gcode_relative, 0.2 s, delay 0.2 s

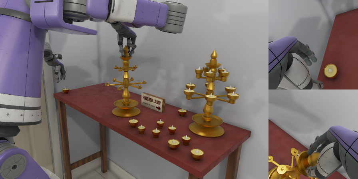R 471 -83 297, 0 0 -100, 98 -19 0, 25, tips 12 26 124, 26 66 126, 5 66 125, -10 42 57. L 506 426 99, 4 2 -100, -92 -40 -4, 46, tips 15 -16 125, 24 -78 125, 6 -77 125, -10 -40 66. Base. Camera -407 -649 431, 82 49 -29, 51 -86 1

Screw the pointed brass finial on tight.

T1 G91 G1 X0.0 Y0.0 Z0.0 A0.0 B0.0 C6.0 S30.1
T1 M100 (ring) 0.0 -1.1 4.6
